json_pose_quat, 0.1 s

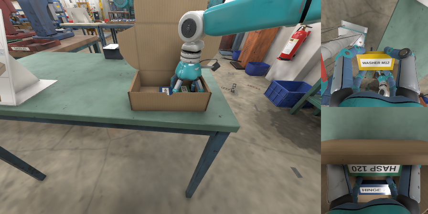R 539 -92 15, 0 -1 -100, -70 71 -1, 94, tips 0 -54 123, 53 0 123, 0 53 123, -55 0 123. L 372 247 326, 0 1 -100, 50 87 1, 62, tips 0 37 123, 36 0 123, 0 -39 123, -38 0 123. Base. Head 0 40. Camera 161 0 268, 77 0 -64, 0 -100 0
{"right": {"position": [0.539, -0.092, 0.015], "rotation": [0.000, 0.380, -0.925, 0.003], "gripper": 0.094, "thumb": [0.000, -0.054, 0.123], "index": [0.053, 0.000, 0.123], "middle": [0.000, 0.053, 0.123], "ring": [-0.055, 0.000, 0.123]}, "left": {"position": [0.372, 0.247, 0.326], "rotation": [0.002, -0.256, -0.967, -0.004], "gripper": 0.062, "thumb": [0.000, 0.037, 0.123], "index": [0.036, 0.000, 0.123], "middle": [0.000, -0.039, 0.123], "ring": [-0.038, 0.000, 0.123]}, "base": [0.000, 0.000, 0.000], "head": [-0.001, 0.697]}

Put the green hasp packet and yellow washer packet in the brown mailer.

{"right": {"position": [0.539, -0.094, 0.013], "rotation": [0.001, 0.378, -0.926, 0.003], "gripper": 0.068, "thumb": [0.000, -0.039, 0.122], "index": [0.036, 0.000, 0.122], "middle": [0.000, 0.034, 0.122], "ring": [-0.036, 0.000, 0.122]}, "left": {"position": [0.372, 0.246, 0.326], "gripper": 0.048, "thumb": [0.000, 0.025, 0.120], "index": [0.021, -0.001, 0.119], "middle": [-0.006, -0.018, 0.117], "ring": [-0.017, -0.001, 0.117]}}
